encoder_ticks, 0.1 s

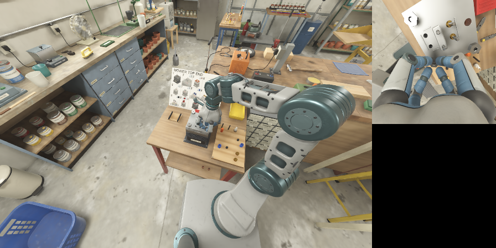R joints 40 -84 6 111 0 62 122, 431 123 190, 0 0 -100, 20 -98 0, 18, tips 0 -18 157, 19 0 157, 0 19 158, -19 0 157. Torso joints 580. Base. Camera 13 175 748, 60 10 -80, 16 -99 0
2507,1094,2122,3310,2051,2759,3433,18,0,-18,157,19,0,157,0,19,158,-19,0,157,580,0,0,2048

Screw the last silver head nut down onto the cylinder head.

2505,1097,2120,3313,2049,2757,3109,11,0,-15,157,16,0,157,0,16,158,-16,0,157,580,0,0,2048
